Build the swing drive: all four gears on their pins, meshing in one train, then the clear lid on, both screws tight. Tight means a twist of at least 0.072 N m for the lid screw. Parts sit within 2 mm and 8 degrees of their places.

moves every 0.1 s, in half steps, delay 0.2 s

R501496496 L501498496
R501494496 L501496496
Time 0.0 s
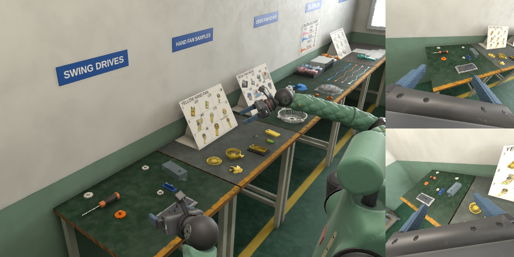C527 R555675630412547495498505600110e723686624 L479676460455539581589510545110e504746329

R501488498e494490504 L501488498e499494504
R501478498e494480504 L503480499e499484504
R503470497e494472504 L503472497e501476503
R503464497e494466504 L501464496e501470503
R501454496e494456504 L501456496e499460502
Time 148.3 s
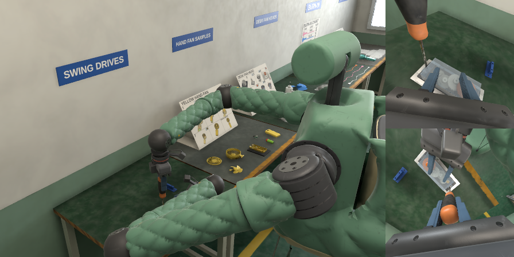C527 R466711538501600501539500408029e539649639 L475739552422557525530500595048e450689435

R501512498502586501500
R501510498502602501500
R498510499500608500500
R498510499502608501500
R500510500502610501500
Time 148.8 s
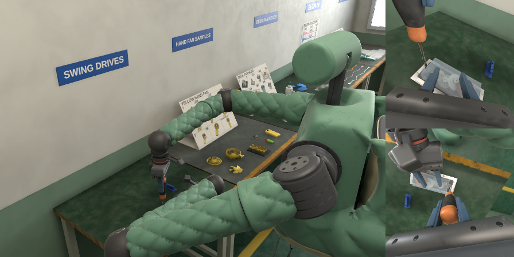C527 R466711537501600500475501403029e540653638 L475739552422557525530500595048e450689435

R500510500501608503500
R500510500501612503500
R500510500502612501500
R498510499502612501500
R500510500502612501500
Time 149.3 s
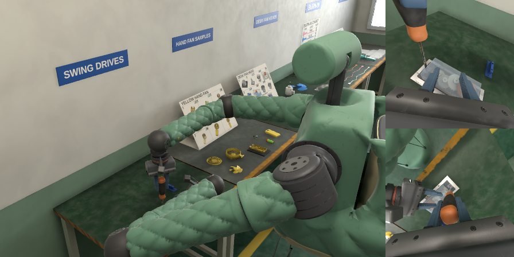C527 R465711537501600499403501474029e541661637 L475739552422557525530500595048e450689435

R500510500501612503500
R500510500501614503500
R500510500502614501500
R499510502501610503500
R501510503501612503500
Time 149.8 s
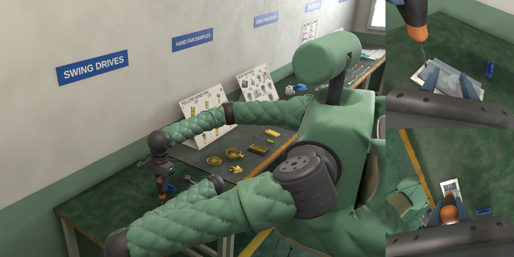C527 R465711538500600499430501572029e543669635 L475739552422557525530500595048e450689435

R502510501503612503500
R502510501504612501500
R502510501502612501500
R502510501501614503500
R504510501503614503500
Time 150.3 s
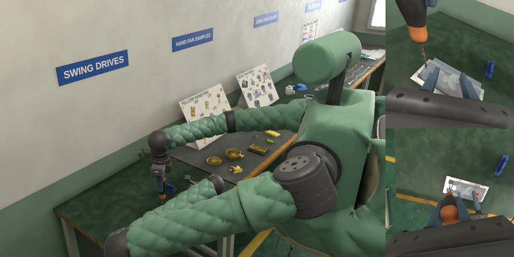C527 R465711538500600500528500596029e545679632 L475739552422557525530500595048e450689435

R504510501502612501500
R503510499502614501500
R503510499502582501500
R503508499500538500500
R503508499500510500500
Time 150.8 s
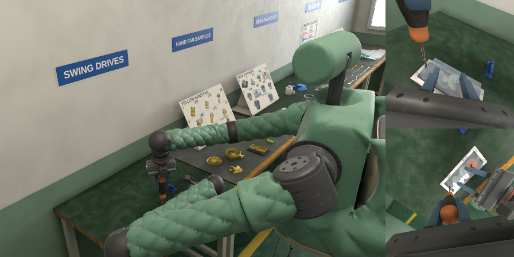C527 R466711538500600501597500524029e547691627 L475739552422557525530500595048e450689435

hold
hold
R501506498500498500500e499496502
R501502498500494500500e496482509
R501496498500494500500e493474512
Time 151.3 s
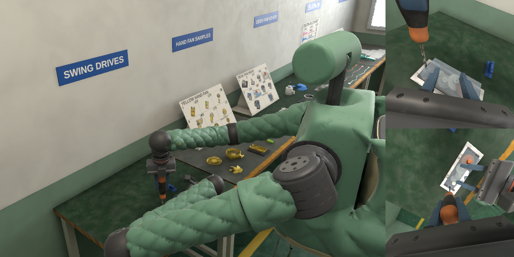C527 R466711538499600501599500515029e547693626 L475739552422557525530500595048e450689435

R503488499e490470513
R501486498500470500500e490466515
R501488498500424500500
R501494498500396500500
R498496499500388500500
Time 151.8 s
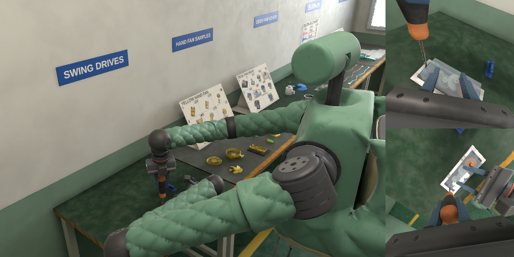C527 R465710538500600501590500544029e545684630 L475739552422557525530500595048e450689435

R499496497500390500500
R499496497500390500500
R500498496500390500500
R500498496500386500500
R501498496500390500500
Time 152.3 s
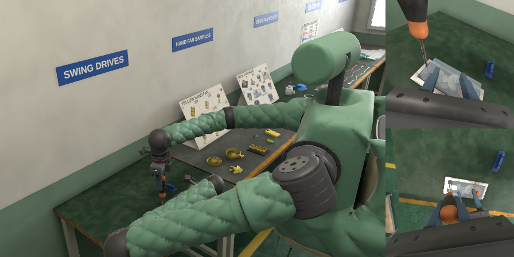C527 R465710538499600501515500599029e544675634 L475739552422557525530500595048e450689435

R501496496498394499500
R502498494498394499500
R501496496500394500500
R503498497500394500500
R503496497500394500500
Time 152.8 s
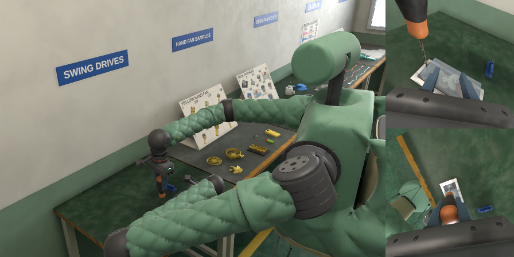C527 R465710538500600499416500554029e542664637 L475739552422557525530500595048e450689435

R503498497500394500500
R503498497500396500500
R504498500501396498500
R504496500501394498500
R503496499500396500500
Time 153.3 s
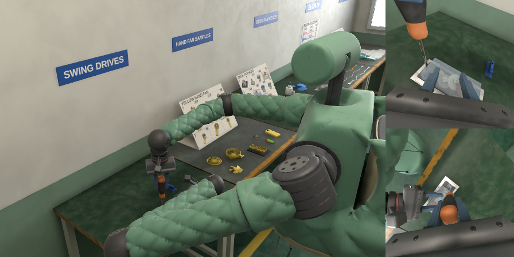C527 R465710537501600499406500466029e541659638 L475739552422557525530500595048e450689435

R503498499500394500500
R504498500500392500500
R503496499500394500500
R503498499500392500500
R502498501501398498500
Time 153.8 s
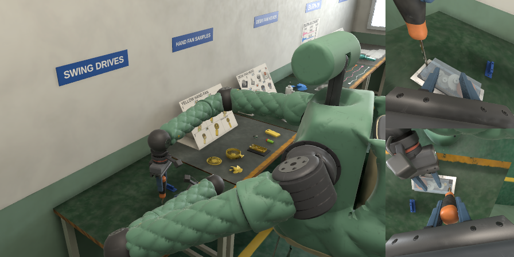C527 R466710538501600500479500402029e539652639 L475739552422557525530500595048e450689435

R502496501501432498500
R503496499500474500500
hold
hold
R501498498
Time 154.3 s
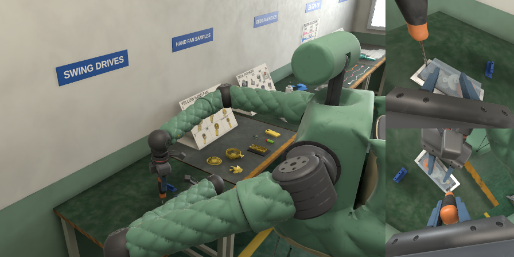C527 R466710538501600501540500408029e539648639 L475739552422557525530500595048e450689435

R500500496
R500506496502504501500
R501512498502514501500
R501510498499550502500
R503512499501588503500
R501510498502604501500e503526497
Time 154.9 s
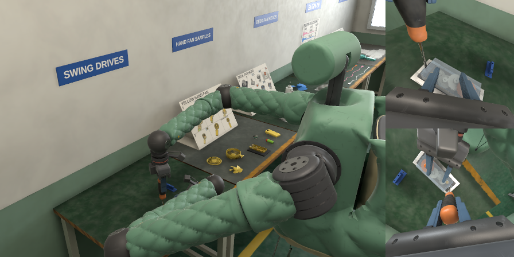C527 R466711538502600501531500405029e538649639 L475739552422557525530500595048e450689435

R498510499500608500500
R498510499502608501500
R500510500502608501500
R500510500502608501500
R500510500502610501500
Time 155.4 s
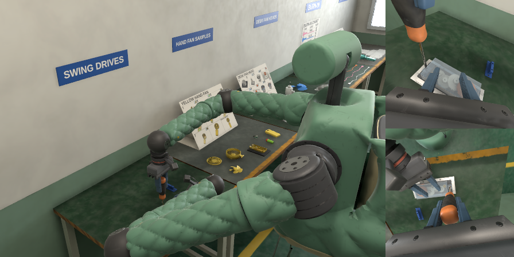C527 R466711537502600499438501421029e540654638 L475739552422557525530500595048e450689435

R500510500502608501500
R500510500502610501500
R500510500502612501500
R500510500502612501500
R502510501502614501500
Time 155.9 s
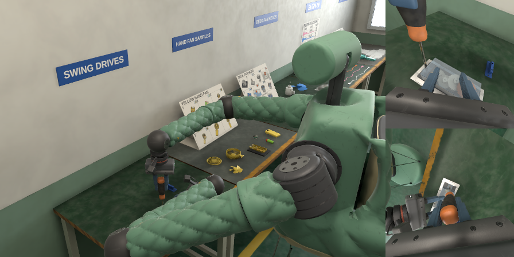C527 R465711537501600498401501513029e541662637 L475739552422557525530500595048e450689435

R501510503501612503500
R501510503501610503500
R501510503502612501500
R502510501504614501500
R502510501504612501500
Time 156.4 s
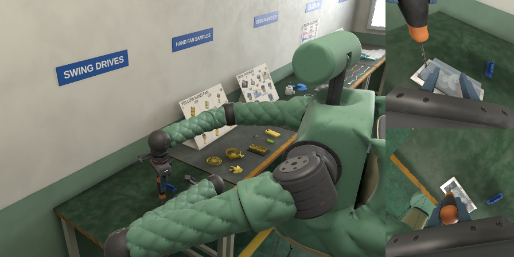C527 R465711538499600498464501593029e544671636 L475739552422557525530500595048e450689435

R502510501502612501500
R504510501501612503500
R504510501501614503500
R504510501502612501500
R503510499502612501500
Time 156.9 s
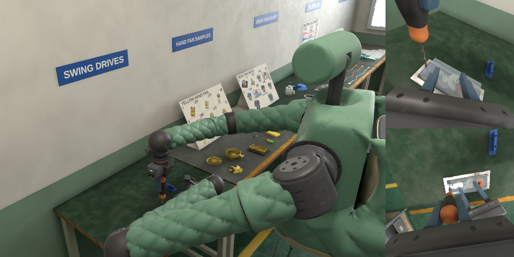C527 R465712538499600500565501576029e545681632 L475739552422557525530500595048e450689435

R503510499502586501500
R503510499502540501500
hold
hold
R503506499500496500500e498490506
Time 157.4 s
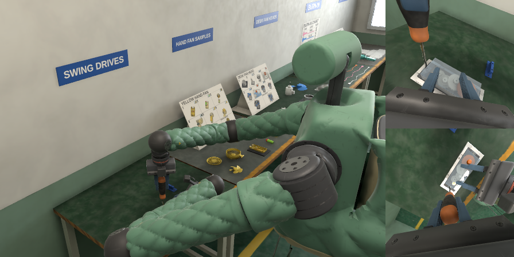C527 R466712539500600502599500515029e547690627 L475739552422557525530500595048e450689435

R503500499500494500500e496476511
R503492499e493472512
R501486498502490501500e489468511
R501486498502452501500e489464513
R501490498500410500500
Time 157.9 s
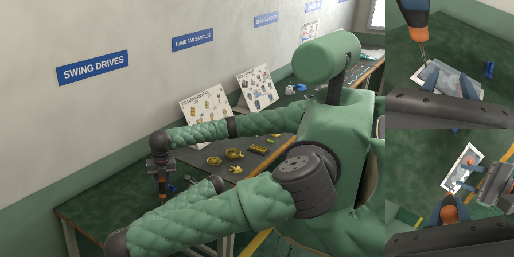C527 R466711539499600501598500518029e546686630 L475739552422557525530500595048e450689435

R501496498500390500500
R499496497500388500500
R499498497500388500500
R500498496500388500500
R500496496500390500500
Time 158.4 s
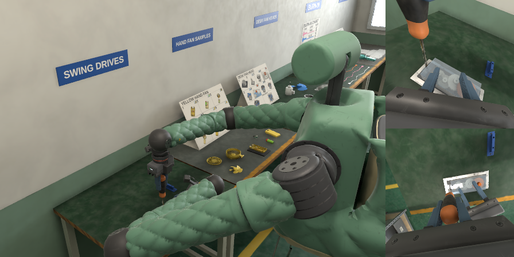C527 R465710538498600501548500588029e544675634 L475739552422557525530500595048e450689435

R500498496500392500500
R501498496500392500500
R501498496501394498500
R501496496501394498500
R501496496498394499500
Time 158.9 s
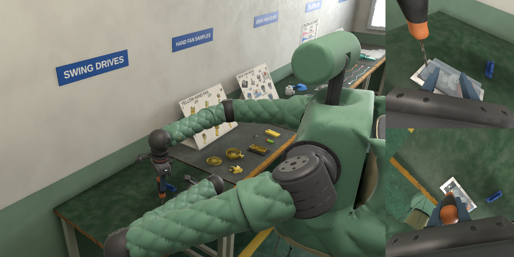C527 R465710538499600500448500586029e543666637 L475739552422557525530500595048e450689435

R503498497500396500500
R505498498500394500500
R503496497500394500500
R503496497501394498500
R503498497501394498500
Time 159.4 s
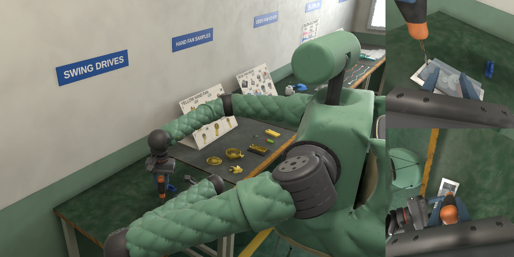C527 R465710537500600499400500501029e541659638 L475739552422557525530500595048e450689435

R503498497500394500500
R504498500500394500500
R504496501500392500500
R504496500501394498500
R504498500501394498500
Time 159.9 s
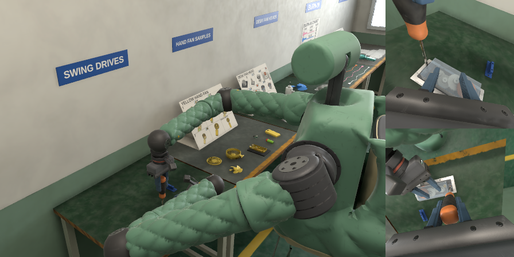C527 R466710537501600500447501415029e539653638 L475739552422557525530500595048e450689435

R502496501500394500500
R502498501500404500500
R501498498500444500500
R501496498500482500500
hold
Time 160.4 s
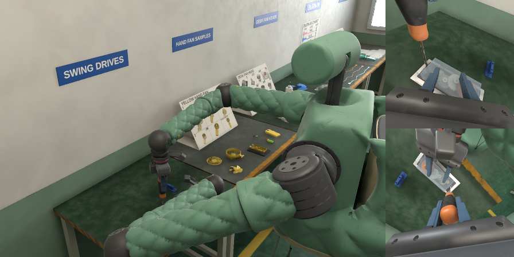C527 R466711538501600501537501407029e539647639 L475739552422557525530500595048e450689435

hold
R503506497500502500500
R501514496500514500500
R501514496500552500500e498516495
R501516498500590500500
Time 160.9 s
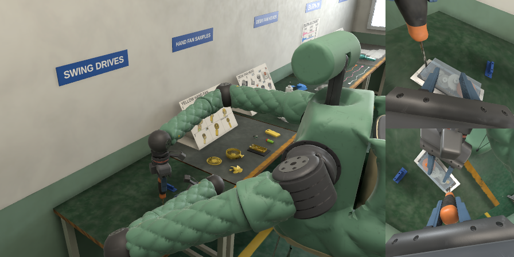C527 R466711538501600501538501407029e539647639 L475739552422557525530500595048e450689435

R499516497500606500500
R499516497500610500500
R499516497499612502500
R499516497501612503500
R501516498501610503500
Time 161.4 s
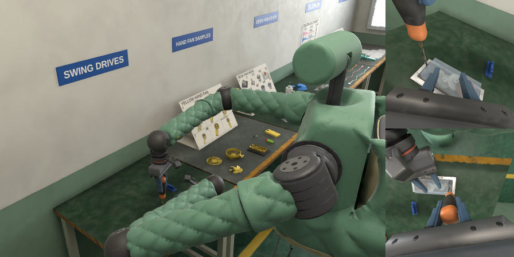C527 R466711537502600500453501412029e539651638 L475739552422557525530500595048e450689435

R500516500499610502500 L501500498
R500516500499610502500
R498516499501610503500
R498516499501610503500
R500516500501612503500
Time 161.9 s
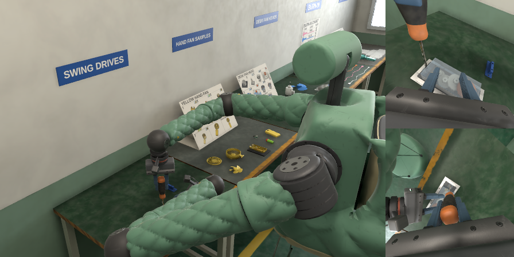C527 R465711537502600499400502496029e541659638 L475739552422557525530500595048e450689435

R500516500501610503500
R502508501502610501500
R501508503501612503500
R501508503501610503500
R501508503501612503500
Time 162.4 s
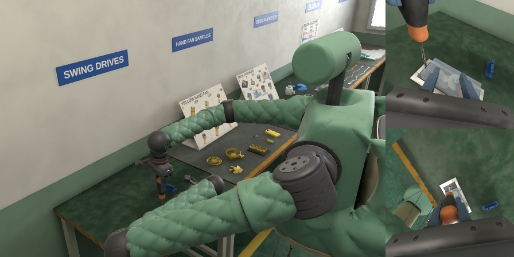C527 R465712538500600499447501585029e543667636 L475739552422557525530500595048e450689435

R502508501501612503500
R502508501502612501500
R502508501502612501500e506536485
R504508501504612501500
R504508501504614501500
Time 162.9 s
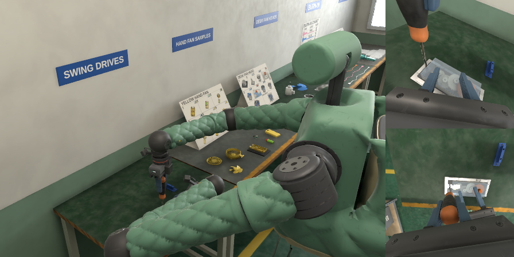C527 R465712538499600500545501589029e545677634 L475739552422557525530500595048e450689435

R504508500502614501500
R503508499502614501500
R503508499502608501500
R503508499502578501500
R503508499502534501500
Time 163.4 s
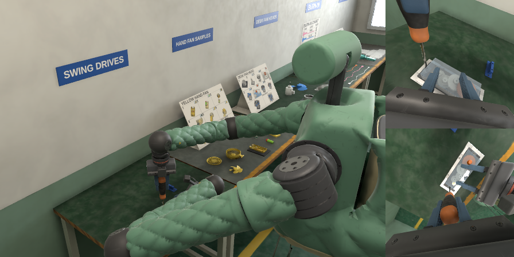C527 R466712539500600502600500507029e546687629 L475739552422557525530500595048e450689435

hold
hold
R500504500500492500500e496480511
R500500500500482500500e490454524
R502494501502486501500e489454522
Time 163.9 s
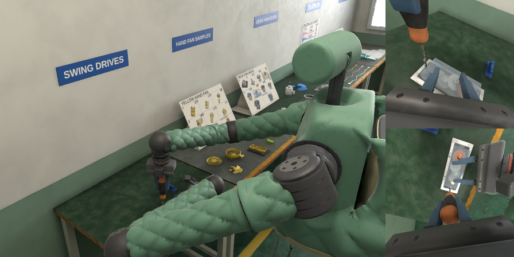C527 R466712538500600502599500485029e547691627 L475739552422557525530500595048e450689435

R501484498502494501500e488460515
R498468499e483450515
R494454500e476430516
R488434504499494502500e474420516
R485424505499484504500e479410520
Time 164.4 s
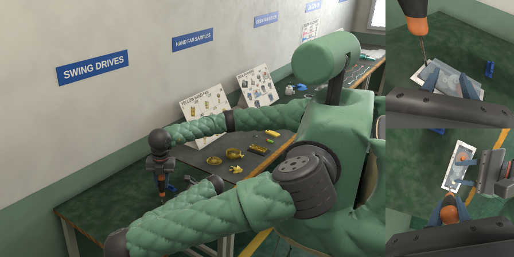C527 R465708539500600502600501493029e544678632 L475739552422557525530500595048e450689435

R488440508496456505500e494418526
R494464510494428509500e514450529
R497484512491412512500
R494492515491404512500
R490494515493402512500
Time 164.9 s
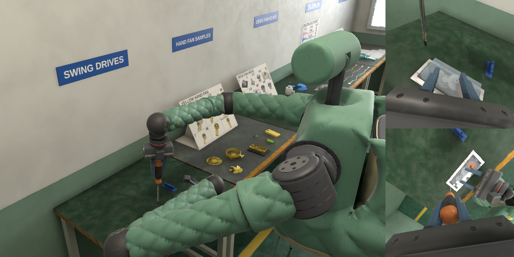C527 R462694541494600498594506534029e542657639 L475739552422557525530500595048e450689435

R488496515493406512500
R489496513492406514500e520518508
R487496510493406517500e520522508
R492498510498406523500
R499498508499406530500
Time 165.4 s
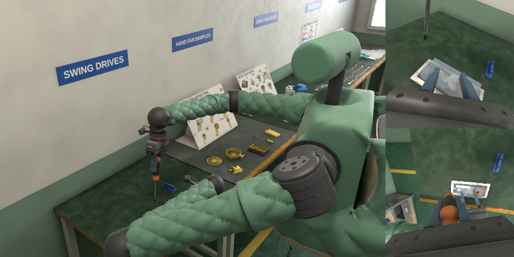C527 R458694546491598481519520596029e551658645 L475739552422557525530500595048e450689435

R501498509499404534500 L505492498
R500498511498406533500 L510478495503500499500
R497500512498410532500 L509462488509498493500
R494500510498412532500 L501450481523494481500
R491500512500412532500 L491446475534490468500
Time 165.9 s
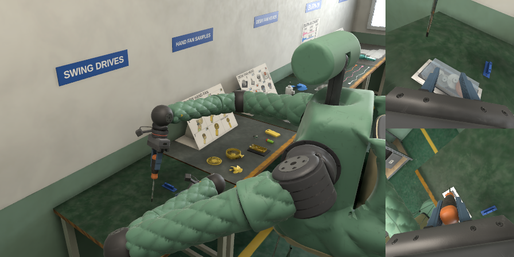C527 R458694549485594470439515578029e558659649 L476736551422558526530498595048e450689435

R494500510502414537500 L481454473541486460500
R497500507503416542500 L472460472545484456500
R502502512504418545500e525514508 L470462473544482453500
R503504514504418549500e531514510 L470462473543480450500
R501506513504420551500 L472462474537480450500
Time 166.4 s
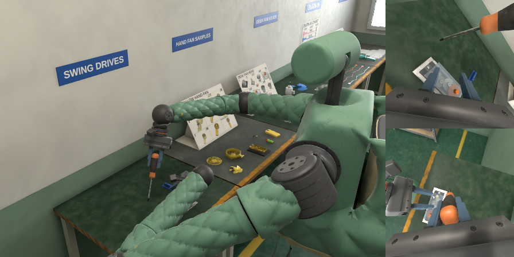C527 R456695553482588457402479499029e566663652 L471723544444572542506454588048e452691407

R499506514504422549500 L472462474531480448500
R493506517504424549500 L471462482530478445500e512490436
R490508515504424549500 L469460492530476441500
R491506512504440538500 L470458505524476439500
R494502509504458527500 L469454518520476437500
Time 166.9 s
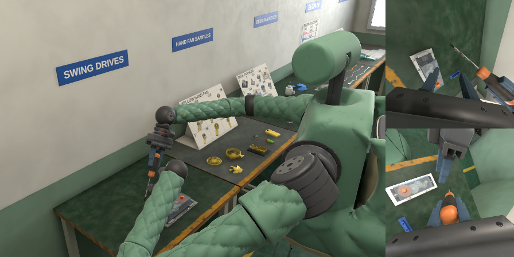C527 R455697558478580444448442437029e574668654 L462713539473578556459438567048e456690386

R498498506502478516500 L470452527517476436500
R500498500500492504500 L471452530514476432500
R503498499500498500500 L472452528509476433500
L473454526504478435500
L477460519500484446500
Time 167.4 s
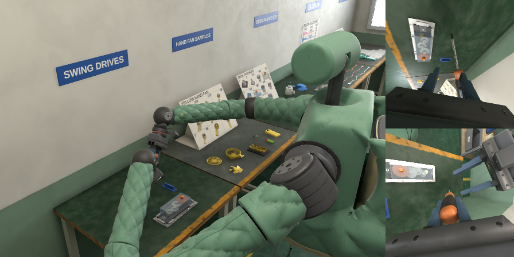C527 R454698559480578441469438428029e574670653 L454701545505576565418466546048e456690387

L485468516499488459500
L493482508500492478500
hold
hold
hold
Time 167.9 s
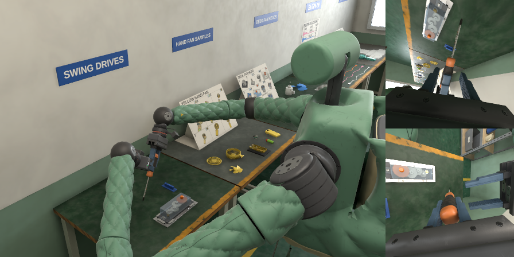C527 R454698559480579441469438428029e574670653 L449694550525570566406500535048e455692394

R501496498
hold
L502500501
hold
R503496499
hold
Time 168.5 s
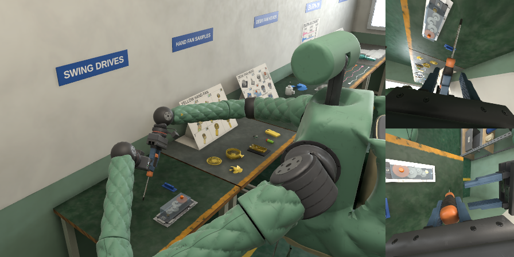C527 R454698559480579441469438428029e574670653 L449694550525570567406500535048e455692394

hold
R501496498 L505506509
L509518521
L514526531
L515530534
L514526529
L511520521
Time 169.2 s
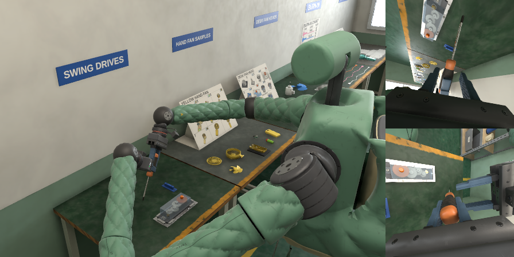C527 R454698559480579441469438428029e574670653 L451698554525570567406500535048e455694398

L507508509502502501500
hold
hold
L501496498
hold
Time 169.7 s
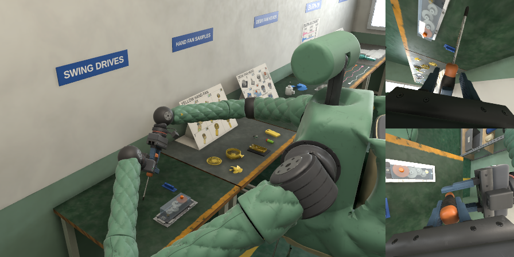C527 R454698559480579441469438428029e574670653 L453703559525570567407500536048e456697402

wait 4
L501496496500500500460
L501496496500500500460
L503496499500500500460
L503496499500500500468
hold
hold
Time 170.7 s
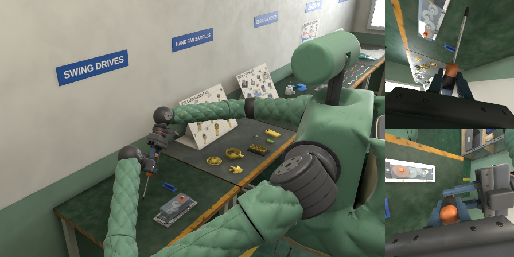C527 R454698559480579441469438428029e574670653 L453703559525570567407500536030e456697402

hold
hold
R501498496500500500531
hold
hold
R503496499
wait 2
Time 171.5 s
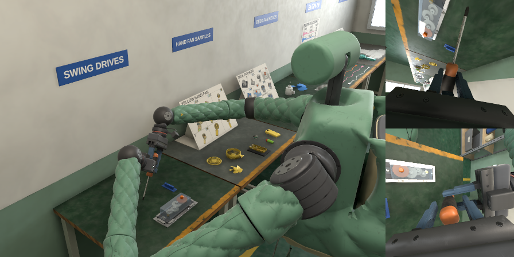C527 R454698559480578441469438428060e574670653 L453703559525570567407500536030e456697402

R501492503
R505482510
R509466521
R514450531
R517442539
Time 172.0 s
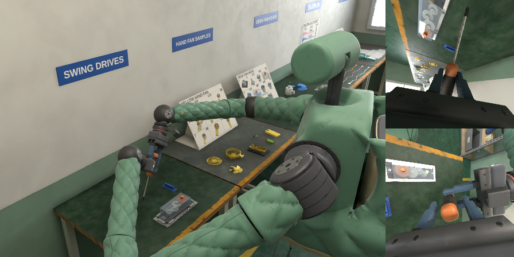C527 R454696561480578441469438428060e575669654 L453703559525570567407500536030e456697402

R516440541e512470513
R513450533 L492502499497500503500
R509464521 L477512499493504508500
R505480510 L456524502484508513500
R501490503 L434538504476510518500
